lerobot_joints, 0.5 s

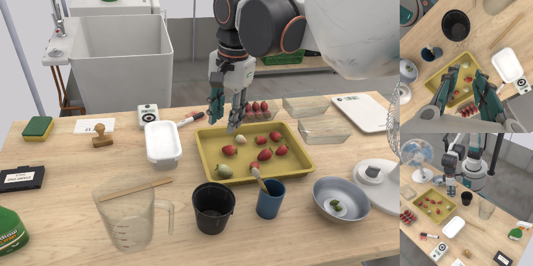R joints -19 18 103 0 90 69, 604 200 225, -1 0 -100, 76 64 0, 40. Torso joints 24. Camera 56 391 655, 75 -18 -64, -20 -98 4
{"j1.pos": -19.1, "j2.pos": 18.3, "j3.pos": 103.1, "j4.pos": 0.2, "j5.pos": 90.1, "j6.pos": 69.0, "grip.pos": 33, "t1.pos": 23.7}

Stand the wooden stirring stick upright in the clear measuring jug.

{"j1.pos": -27.3, "j2.pos": 28.7, "j3.pos": 103.0, "j4.pos": -0.1, "j5.pos": 90.0, "j6.pos": 88.7, "grip.pos": 33, "t1.pos": 23.7}
